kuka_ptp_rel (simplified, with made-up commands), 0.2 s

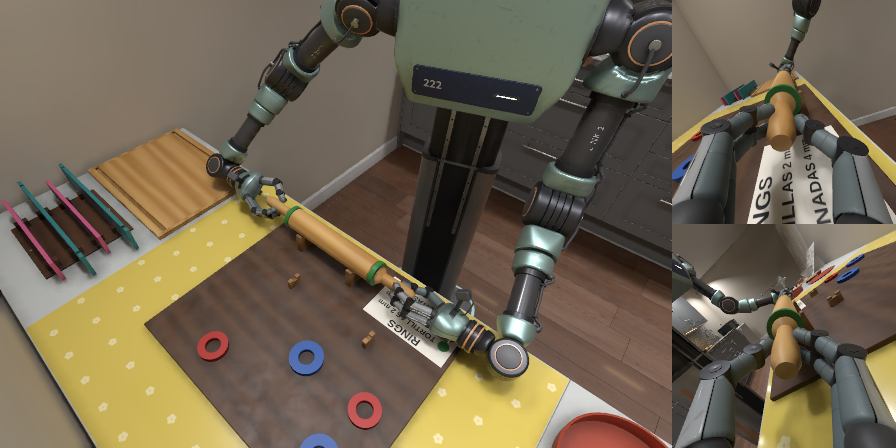R joints -23 45 53 143 -103 -13, 243 -396 72, 32 95 0, 79 -26 -55, 19, tips 0 -18 145, 12 17 146, -12 18 146. L joints 10 -4 59 80 -105 -47, 366 -23 71, -31 -95 0, -86 29 -42, 20, tips 0 19 145, 12 -18 146, -12 -19 146. Torso joints 823. Base. Camera 860 47 767, -63 -29 -72, -40 91 -1

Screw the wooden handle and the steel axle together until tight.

R: PTP_REL {A1 0.02, A2 -0.01, A3 -0.05, A4 0.04, A5 -0.09, A6 17.89}
R: GRIP(5.3)
R: SET_thumb({thumb_x 0.0, thumb_y -7.3, thumb_z 2.6})
R: SET_index({index_x 0.0, index_y 5.4, index_z 1.6})
R: SET_middle({middle_x 0.0, middle_y 5.3, middle_z 1.6})
L: PTP_REL {A1 -0.04, A2 0.02, A3 0.14, A4 -0.08, A5 0.13, A6 -20.37}
L: GRIP(5.7)
L: SET_thumb({thumb_x 0.0, thumb_y 7.7, thumb_z 2.6})
L: SET_index({index_x 0.0, index_y -5.5, index_z 1.6})
L: SET_middle({middle_x 0.0, middle_y -5.5, middle_z 1.6})
